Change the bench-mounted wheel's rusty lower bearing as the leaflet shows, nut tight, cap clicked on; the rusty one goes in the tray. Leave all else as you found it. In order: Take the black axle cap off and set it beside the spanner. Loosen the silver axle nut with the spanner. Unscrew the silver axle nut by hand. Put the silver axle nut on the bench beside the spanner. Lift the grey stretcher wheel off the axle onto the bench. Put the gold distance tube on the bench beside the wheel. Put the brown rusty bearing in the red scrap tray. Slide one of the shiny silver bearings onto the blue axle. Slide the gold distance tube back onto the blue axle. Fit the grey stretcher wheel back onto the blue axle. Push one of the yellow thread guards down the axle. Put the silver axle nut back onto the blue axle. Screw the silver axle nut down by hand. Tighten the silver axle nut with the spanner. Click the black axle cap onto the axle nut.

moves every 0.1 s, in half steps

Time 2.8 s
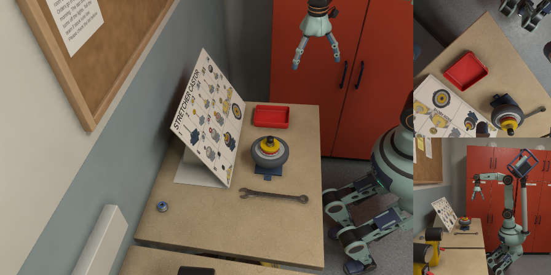C544 R575655498500600499513499401142t500418647i571541647m429541647e646596449

hold
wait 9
R500496500
R500486500e502486502
R500474500e502472502
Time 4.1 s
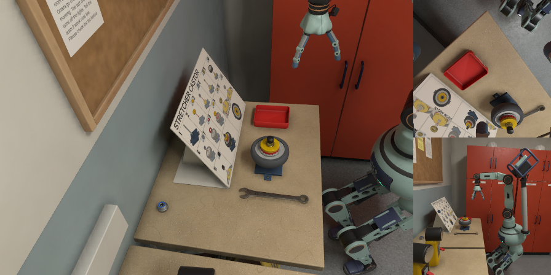C544 R575653498500600499513499401142t500418647i571541647m429541647e646595449

R500464500e503462504
R500454500e503460504
R500448500e501460504
R498454500e500462502
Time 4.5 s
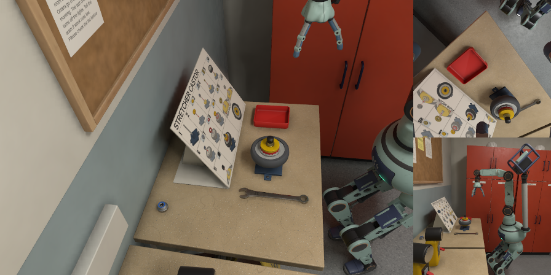C544 R575643498500600499513499401142t500418647i571541647m429541647e647587450

R498460500e500462502
R498460500e500460502
R500460500e502460502
R500458500e502458500
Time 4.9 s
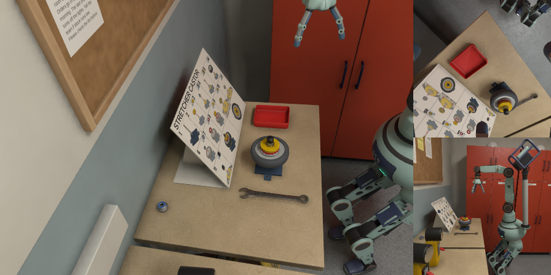C544 R575634498500600499513499401142t500418647i571541647m429541647e647578451

R500458498e502458500
R500460500e502456500
R498460500e502456502
R498456500500500502500e502454502
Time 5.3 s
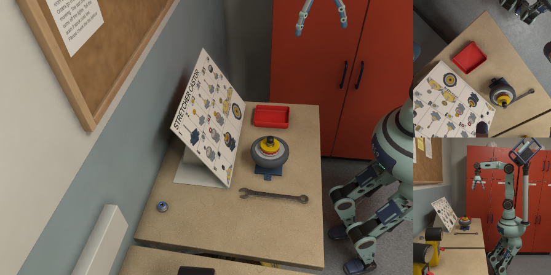C544 R575624498500600499513499401142t500418647i571541647m429541647e647568451

R500460500e502454502
R500462500e502454502
R500470500e501454504
R500482500500500498500e501460504
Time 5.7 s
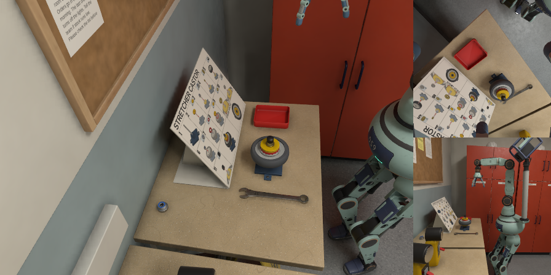C544 R575616498499600499513499401142t500418647i571541647m429541647e648558451

R502496500
hold
hold
hold
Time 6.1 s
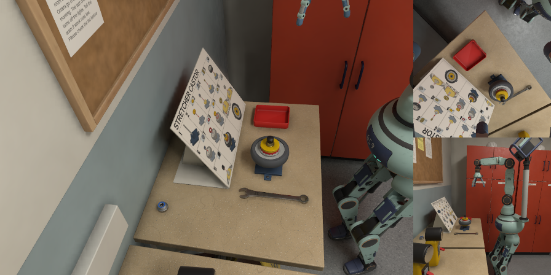C544 R576617498500600499513499401142t500418647i571541647m429541647e648556452

hold
hold
B501502500
B502505500
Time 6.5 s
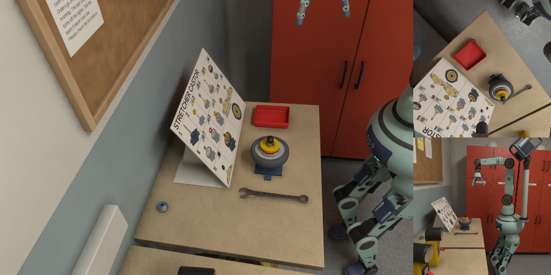C544 R575617497500600499513499401142t500418647i571541647m429541647e648556451

B504508500
B506512500
B507515500
B508518500
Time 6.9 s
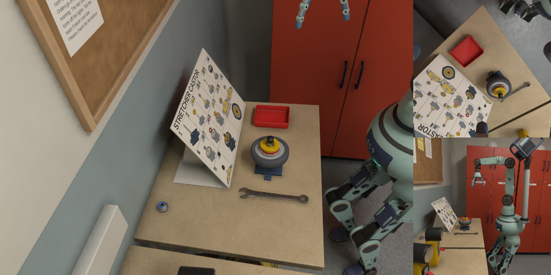C544 R573617491500600499513499401142t500418647i571541647m429541647e646556446

B510522500
B511525500
R497500496 B512527500
B514529500
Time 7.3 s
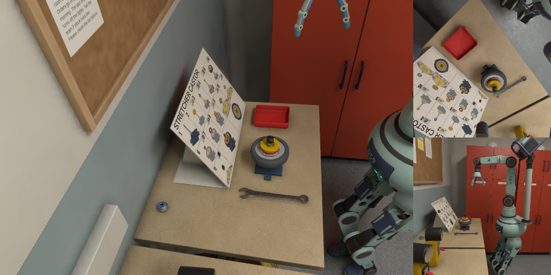C544 R570617479500600499513499401142t500418647i571541647m429541647e643556435

B515531500
B515532500
B515534500
B516536500
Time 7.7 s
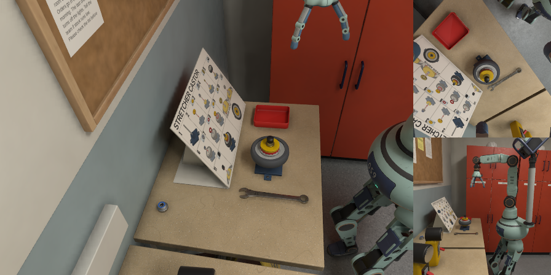C544 R565617466500600499513499401142t500418647i571541647m429541647e638556420

B517538499
B518538499
B518538500
B518539500
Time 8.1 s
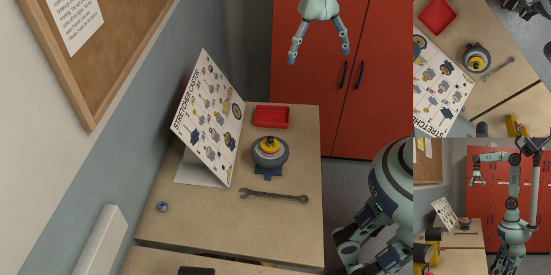C544 R559617446500600499513499401142t500418647i571541647m429541647e632556402

B517538500
B517538500
B517537500
B517536500
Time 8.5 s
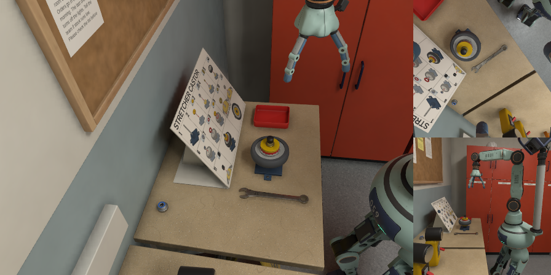C544 R554617429500600499513499401142t500418647i571541647m429541647e627556385

B516534500
B515532500
B513530500
B513528500
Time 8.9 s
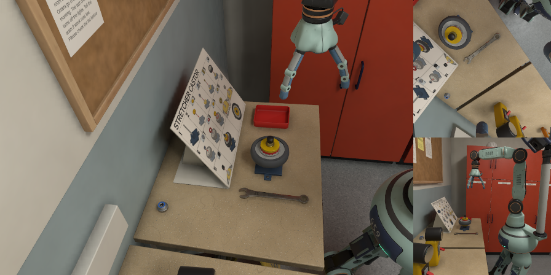C544 R549617414500600499513499401142t500418647i571541647m429541647e622556369

B512526500
B511523500
B509521500
B508518500
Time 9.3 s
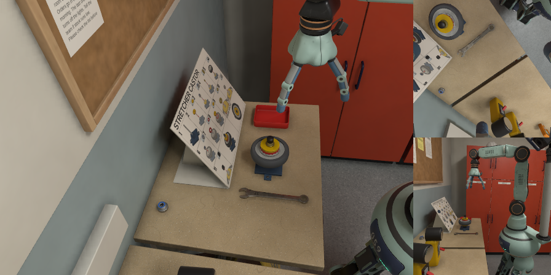C544 R545617403500600499513499401142t500418647i571541647m429541647e618556358

B507514500
B505511500
B503508500
hold
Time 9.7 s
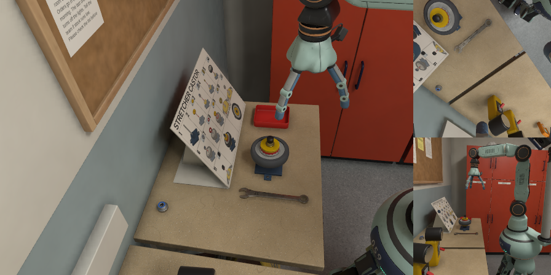C544 R544617399500600499513499401142t500418647i571541647m429541647e617556353

hold
hold
hold
hold
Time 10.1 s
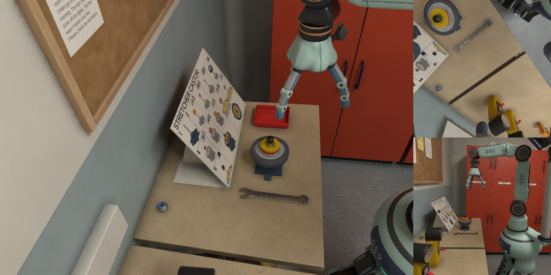C544 R544617399500600499513499401142t500418647i571541647m429541647e617556353

hold
hold
hold
R497512509t500511500i491495500m509495500
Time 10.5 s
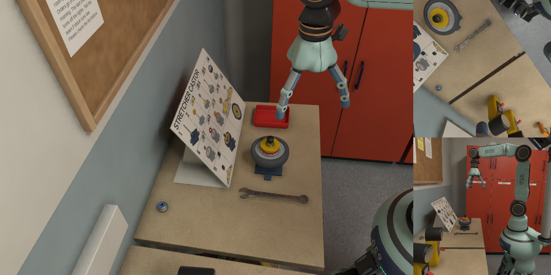C544 R544617399500600499513499401142t500418647i571541647m429541647e617556353

R495526517t500512500i490494500m510494500
R494538523t500511500i490495500m510495500
R492544528t500507499i491495499m509495499
R492548528t500506500i491495500m509495500
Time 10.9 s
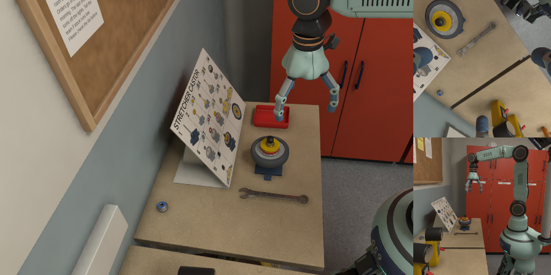C544 R543624404500600499513499401121t500431647i559534647m441534647e613556355

R492548528t500505500i491494500m509494500
R493548530t500506500i490494500m510494500
R493548530t500507500i490494500m510494500
R493550530t500508500i490494500m510494500
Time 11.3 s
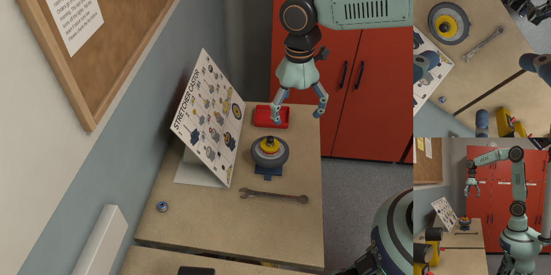C544 R541635410500600499513499401098t500439647i547527647m452527647e608557359

R491550530t500508500i490494499m510494499
R491548530t500508500i490494495m510494495
R493548530t500508500i490494491m510494491
R493548530t500509500i488493487m512494487
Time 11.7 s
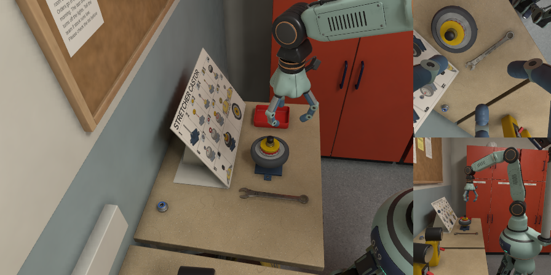C544 R539646417500600499513499401072t500448647i535520643m465520643e602558364

R491548530t500511496i490495490m510495490
R491548530t500512492i496498494m504498494
R493548530t500512489i497499498m503498498
R493548530t500512489
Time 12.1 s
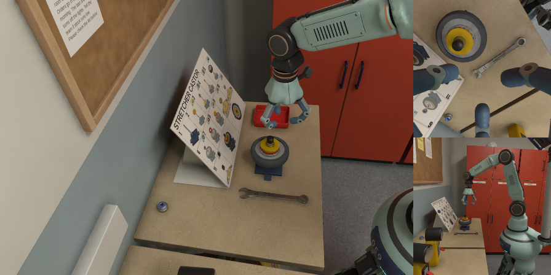C544 R537658424500600499513499401048t500465638i526515633m474515633e596560370

R493550530t500510496i495497498m505497498
R491550530502500502500t500511499i484490491m516491491
R491548530t500496503i501500500m499500500
R493544530t500497498i504502502m496502502
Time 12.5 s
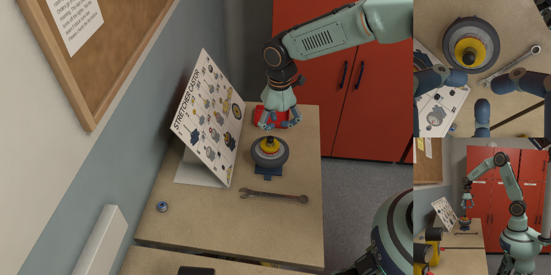C544 R535669431500600499513499401031t500471636i518510629m482511629e590564377

R492544528t500497497
R494538523
R495530517
R497516509
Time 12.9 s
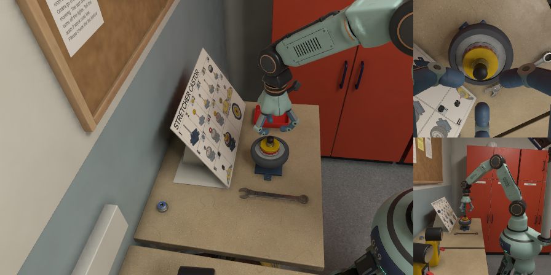C544 R534676435500600500513500401042t500471633i525514633m475514632e585567383

hold
hold
hold
R496514499
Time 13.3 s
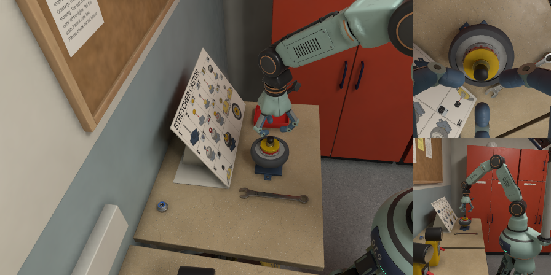C544 R534677436500600500513500401042t500471633i525514633m475514633e585567383

R493532497
R493544497
R495548497
R498538498
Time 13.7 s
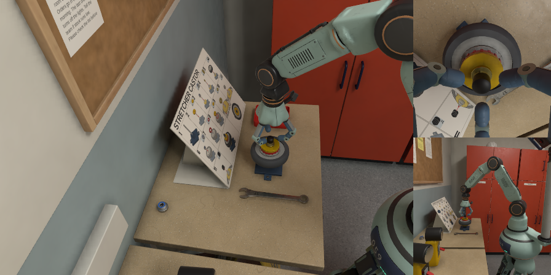C544 R532686435500600500513500401042t500471633i525514633m475514633e581570386

R500522500
R500510500
hold
hold
R500500500t500507500i496498500m504498500
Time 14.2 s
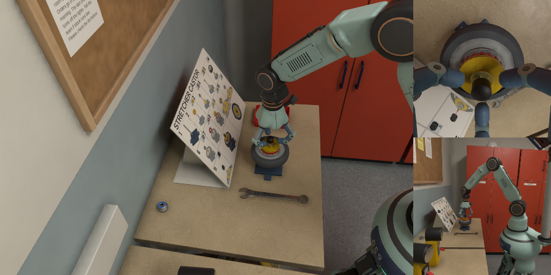C544 R532688435500600500513500401042t500471633i525514633m475514633e579571387

hold
Ri496498500m504498500
Rt500503500i496498500m504497500
Rt500502500i496498500m504497500
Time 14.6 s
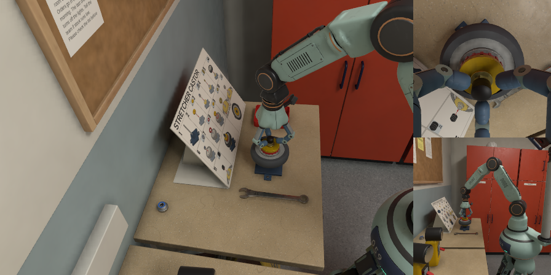C544 R532688435500600500513500401031t500477633i521512633m479512633e579571387

Rt500502500i496497500m504497500
Rt500503500i496497500m504498500
Rt500503500i496497500m504498500
Rt500504500i496498500m505498500
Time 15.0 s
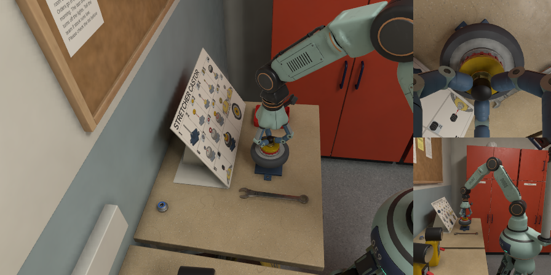C544 R532688435500600500513500401022t500480633i516509633m483509633e579571387

Rt500504500i495498500m501500500
Rt500502500i495498500
Rt500502498i496498497m505497497
Rt500505496i493496494m510494494
Ri492495493m511494493
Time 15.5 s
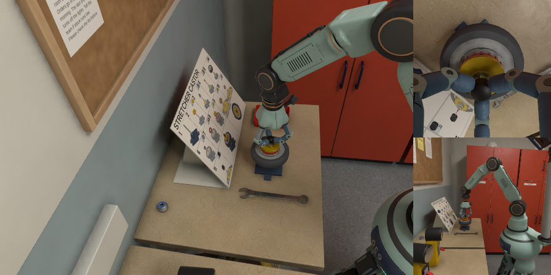C544 R532688435500600500513500401018t500483633i513508633m485509633e579571387

Rt500505496
Rm509495494
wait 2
Rt500505497
hold
R500498502
hold
Rm510495494
Rt500506496i491495493m511494492
Rt500507496i489494493m512493492
R500496502t500509494i487493490m515491489
R500490502t500513492i482490485m519489484
R500482502t500513491i481490484m520488483
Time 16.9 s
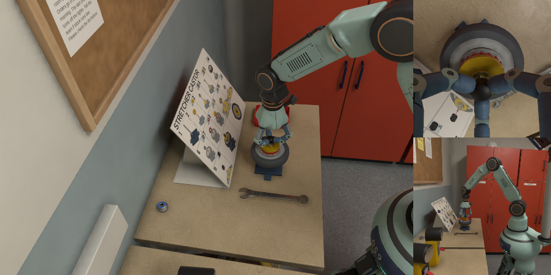C544 R532688435500600500513500401016t500483632i513507632m485508632e580571387

R502468500
R500462500
R500462500t500509494i485492488m516490487
R500468500t500508495i487493490m515491489
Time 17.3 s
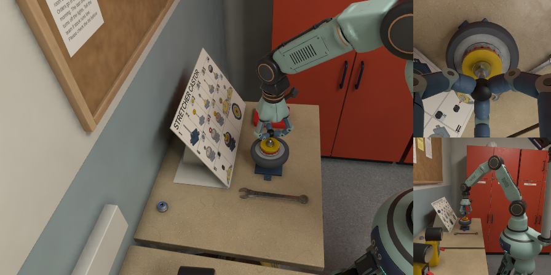C544 R532681435500600500513500401016t500484631i513507632m485508632e583569384

R500482500
hold
R500500500
hold
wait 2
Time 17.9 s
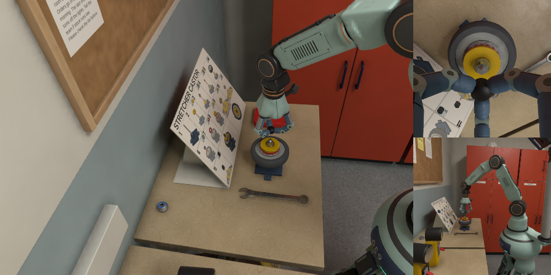C544 R532678435500600500513500401016t500483631i513507632m485508632e583568384

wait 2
R500502498
hold
R500500500
hold
R500504490500506500500t500507496i488494491m513492490
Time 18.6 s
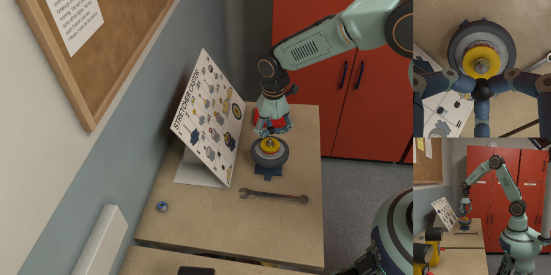C544 R532678435500600500513500401016t500483631i513507632m485508632e583568384

R499514468500516500500t500506497i489495492m512493491
R496528442500530500500i490496493m511493492
R496540417500544500500t500505497
R496546405500550500500
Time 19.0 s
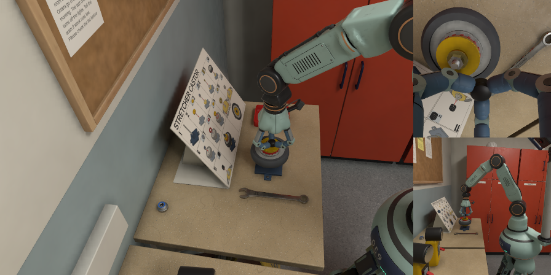C544 R532684423500600500491500400016t500483632i513507632m485508632e583567379

R497548399498552500500t500507496m512493491
R497548399498554500500i489495492m513493491
R497548399498556500500i488495491m513493490
R496554403498556502500t500508496i488495492
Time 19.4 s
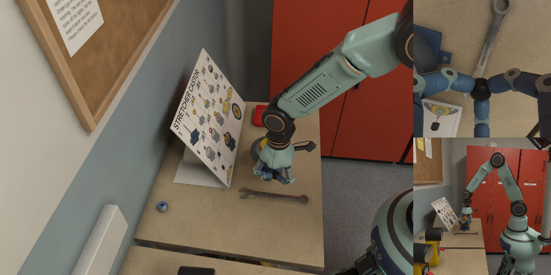C544 R532695401500600500452500412016t500483632i513507632m485508632e580567372

R497564411498558502500
R499574431498558500500m513493491
R499584460498552500500
R499574482498538500500
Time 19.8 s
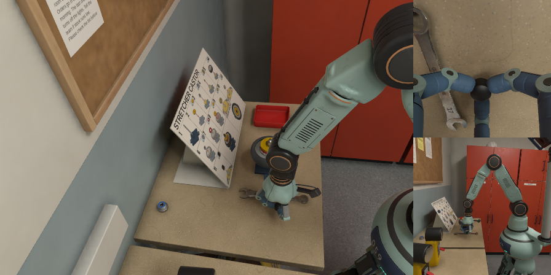C544 R531711386500600500420500440016t500483632i513507632m486508632e569573370

R499546494500518500500
R500524500t500504498i494497496m507496496
Rt500500499i499500500m501500500
Rt500498500i502501500m498501500
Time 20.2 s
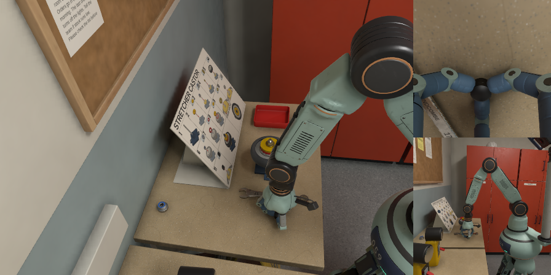C544 R531718385500600501416501446017t500483632i513507632m486508632e564577371

R500500500t500496500i503502500m496502500
Rt500491500i508505499m493504499
Ri509506500m492505500
Rt500495500i506504500m495503500
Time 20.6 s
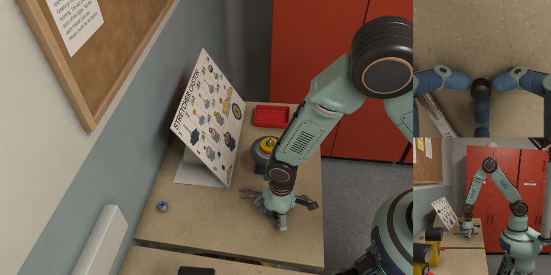C544 R531718385500600500416500446028t500476632i518510632m481511632e564577371

Ri503502501
Rt500501501
hold
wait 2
R500482500t500495499i504502500m496502500
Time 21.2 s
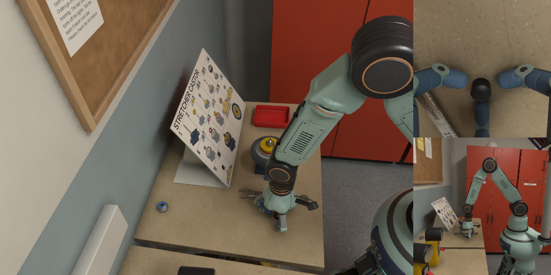C544 R531718385500600500416500446036t500474633i523513632m477513632e564577371

R500462500500504500500
R509444505498526500500t500495500
R520436511498550500500
R539452524500562500500
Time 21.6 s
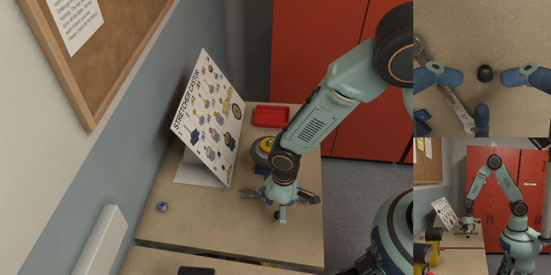C544 R533709386500600500409500458045t500469632i526515633m474515632e574570369

R559474535500568500500
R568498541500562500500
R566512542500552500500
R554514533500540498500
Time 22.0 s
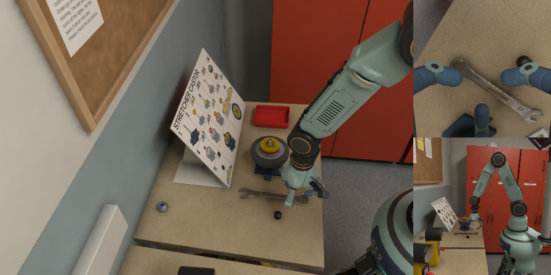C544 R547705395499600500400499509046t500468633i527515633m473515632e582566372

R536510522502526498500
R518506509502512500500
hold
R500500500
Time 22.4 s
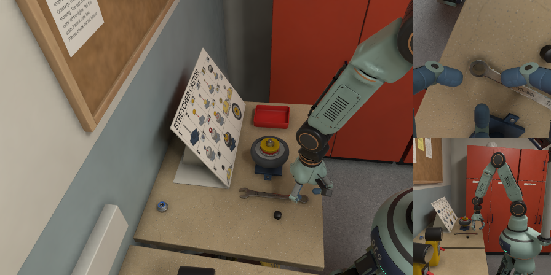C544 R552706397499600500402499522046t500468633i527515633m473515632e582566374

hold
R500502500
R502514500
R502528502
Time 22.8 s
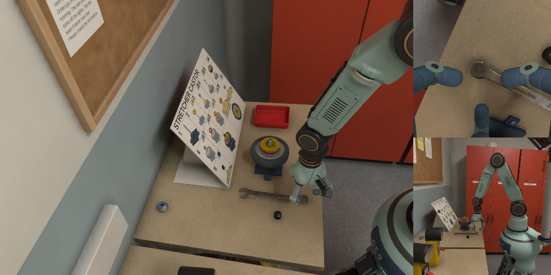C544 R552709398500600500402500521046t500468633i527515633m473515632e581567375

R500540502
R500546502
R500538502
R500522500
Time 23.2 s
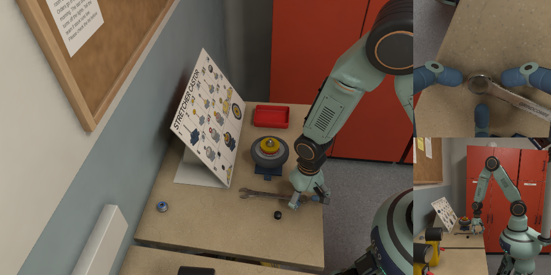C544 R552717398500600500402500521046t500468633i527515633m473515632e574572380

R500510500500500500500
hold
R500500500
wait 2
R500502500
R500504500
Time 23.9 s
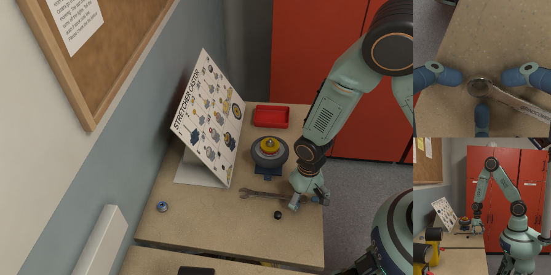C544 R552718398500600500402500521046t500468633i527515633m473515632e573573380

R500506500
R500506500
R500506500
R500500500
hold
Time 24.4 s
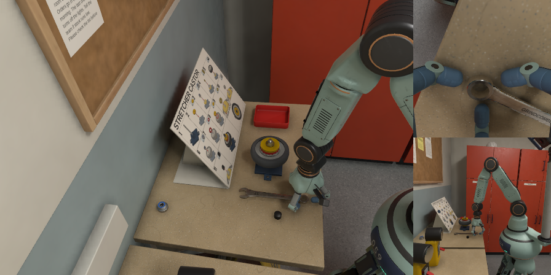C544 R552719398500600500402500521045t500469633i527515632m473515632e572573381

hold
hold
Rt500501500
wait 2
R498498500
Rt500510500i490495500m510495500
hold
Rt500505500i492496500m507496500
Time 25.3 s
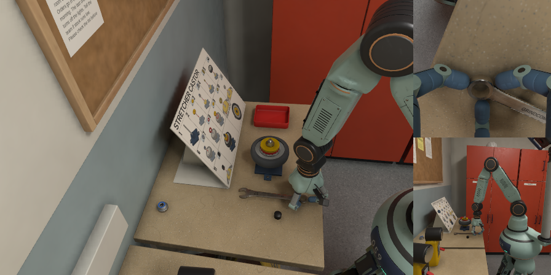C544 R552718398500600500402500521032t500476633i521512633m479512633e572573381

Rt500508495i490494493m510494493
Rt500518488i479487481m521488481
Rt500520487i478487479m522487480
Rt500516491i481489485m518489486
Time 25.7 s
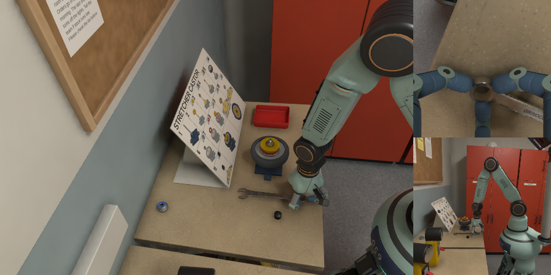C544 R552718398500600500402500521023t500480631i517510630m484510630e572573381

Rt500516490i481488484m519488485
Ri480487483m520488484
Rt500516489i480487482m520487483
hold
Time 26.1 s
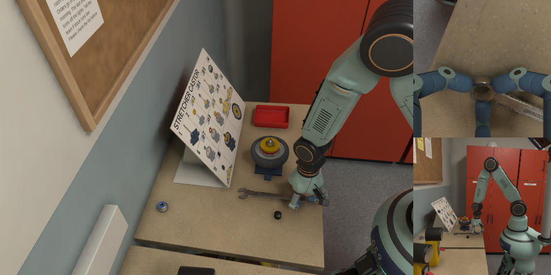C544 R552718398500600500402500521023t500480631i517511631m484510630e572573381

R500494500i479487481m520487482
R502484500t500517488
R502474500m521487482
R500468500
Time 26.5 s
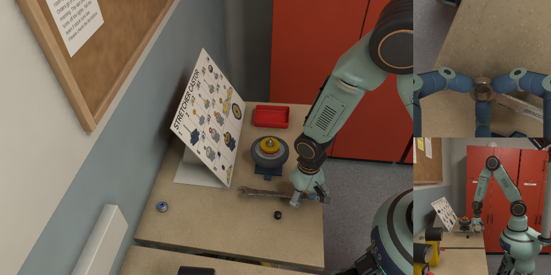C544 R552715398500600500402500521023t500481631i517511631m484511630e575571379

R498468500t500518487i477486479m522486480
R500474500i476485478m523485479
R500484500i477485478
R500492500i477485479m522486480
